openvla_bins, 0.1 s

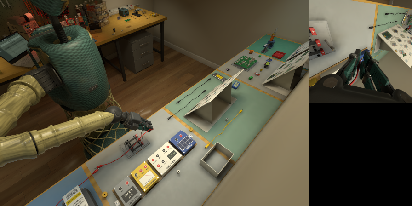R -36 133 909, 71 33 62, 65 -66 -38, 11. Base. Camera 893, -3 -68 -73

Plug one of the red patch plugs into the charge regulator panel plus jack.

134 130 127 116 122 131 0 128 128 128
